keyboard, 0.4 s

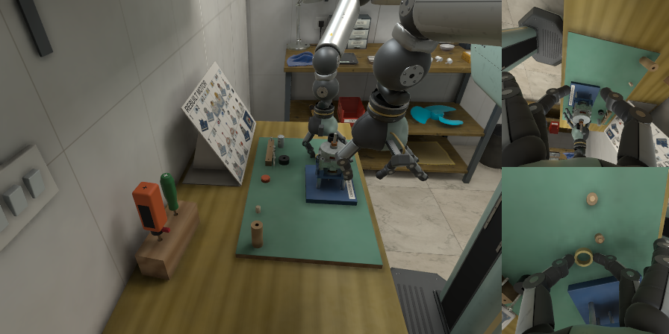R 213 585 887, 3 100 -1, 95 -3 -30, 27, tips 0 -26 145, 23 98 133, 0 19 146, -23 97 133. L 214 379 502, 0 98 18, -100 0 0, 46, tips 0 33 145, 23 -102 130, 0 -31 146, -23 -102 130. Base. Camera 1459, -2 58 82, 100 4 0

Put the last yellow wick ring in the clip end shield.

R> r9 x15 index 0 -4 2 middle 0 1 1 ring 0 -2 1
